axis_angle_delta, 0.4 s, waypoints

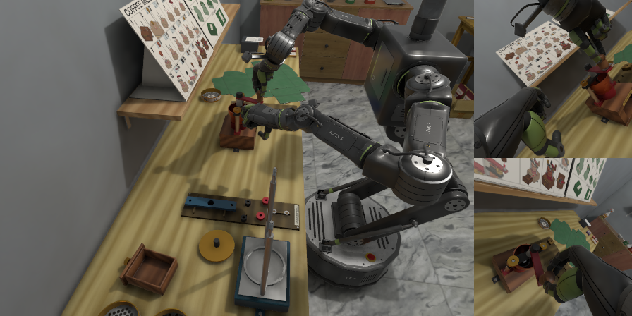R 498 25 248, -1 1 -100, 45 -89 -2, 19, tips 16 29 124, 24 64 125, 6 63 125, -10 43 56, -22 42 51. L 509 218 217, 44 -23 -87, -77 40 -50, 33, tips 15 -14 108, 16 -79 110, 6 -44 74, -10 -40 66, -22 -39 60. Base. Camera 442 980 760, 11 -74 -66, -99 -15 0

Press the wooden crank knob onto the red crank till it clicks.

right position: -0.1 0.0 -0.5; gripper: 0.5; thumb: 0.1 1.6 -0.5; index: -0.1 -0.9 -0.2; middle: 0.0 -0.7 -0.3; ring: 0.0 0.0 0.0; little: 0.1 0.0 0.0
left position: 0.0 0.0 0.0; gripper: 3.2; thumb: 0.0 0.0 0.0; index: 0.0 0.0 0.0; middle: 0.0 0.0 0.0; ring: 0.0 0.0 0.0; little: 0.0 0.0 0.0
base: 0.0 0.0 0.0
